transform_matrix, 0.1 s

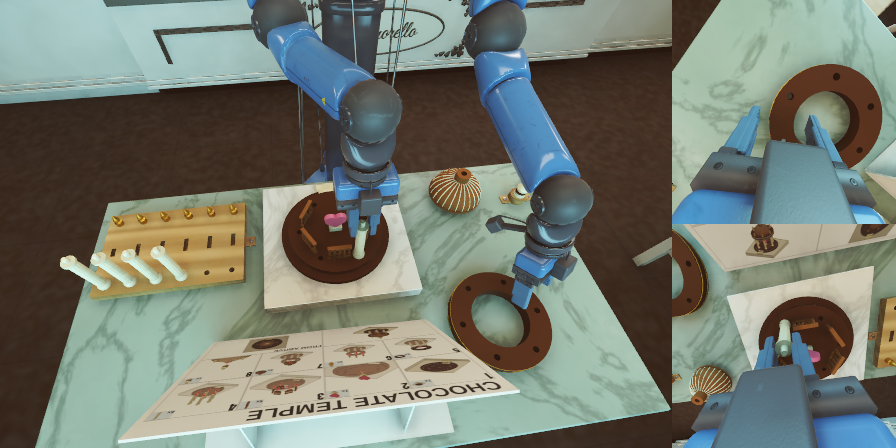R 543 31 149, 14 3 -99, 17 -99 0, 24. L 604 371 39, 26 22 -94, 64 -77 0, 66. Base. Camera 846 -6 635, -53 -2 -85, -4 100 1
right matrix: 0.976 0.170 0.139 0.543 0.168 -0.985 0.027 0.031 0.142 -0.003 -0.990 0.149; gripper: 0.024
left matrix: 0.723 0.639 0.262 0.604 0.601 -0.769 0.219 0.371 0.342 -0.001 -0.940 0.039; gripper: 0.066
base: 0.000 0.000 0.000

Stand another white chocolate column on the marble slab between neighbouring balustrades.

right matrix: 0.976 0.170 0.137 0.543 0.168 -0.985 0.025 0.031 0.139 -0.001 -0.990 0.148; gripper: 0.043
left matrix: 0.723 0.639 0.262 0.604 0.600 -0.769 0.220 0.371 0.342 -0.001 -0.940 0.039
